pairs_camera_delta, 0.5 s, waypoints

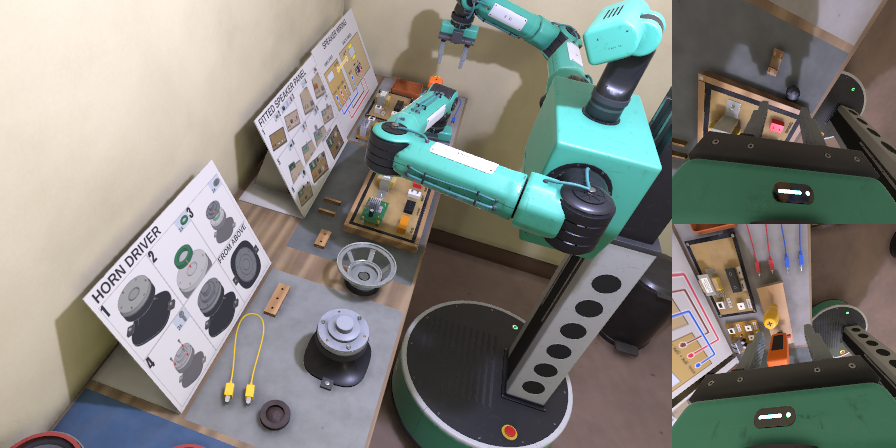R 365 -519 1670, -12 74 67, 95 27 -13, 58. L 259 -187 1557, -13 73 67, 99 17 0, 46. Base. Camera 950, 12 -73 -67

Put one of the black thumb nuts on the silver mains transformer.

R: position x=+0 y=+0 z=+0 | L: position x=+14 y=+7 z=+19 rotation rx=-1.6 ry=+8.7 rz=+7.8 | base forward=+0 left=+0 turn_left=+0.0
